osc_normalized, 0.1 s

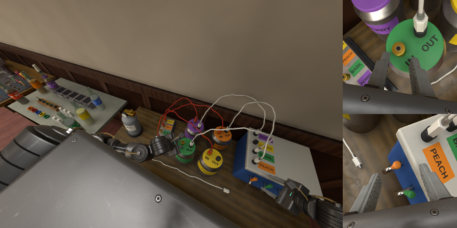R 416 -330 979, 43 39 -81, 90 -22 38, 60. L 404 135 974, 60 -21 -77, -65 -69 -32, 31. Base. Camera 118 36 1611, 56 30 -77, 47 -88 0

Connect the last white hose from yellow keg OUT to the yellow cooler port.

[-0.093, 0.022, -0.073, -0.083, -0.007, 0.016, -0.09, -0.017, 0.066, -0.015, 0.092, 0.056, -0.018, 0.44, 0.000, 0.000, 0.000]
